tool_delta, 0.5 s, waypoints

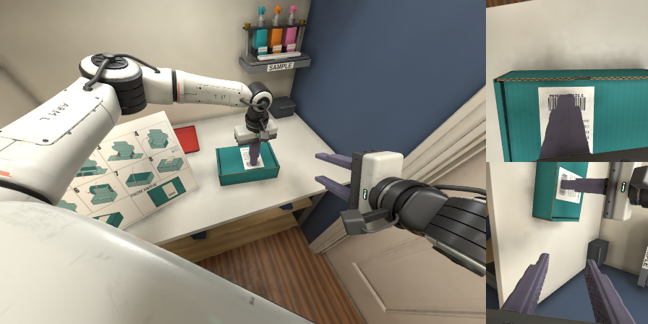R 201 319 261, -14 57 81, -10 -82 56, 50. L 40 465 410, 0 100 1, -95 0 -31, 0. Base. Head 21 49. Camera 548, 0 75 66, 100 0 0

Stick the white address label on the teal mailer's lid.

R499500502500500500500 L497521439500501500538 B500500500 E499500
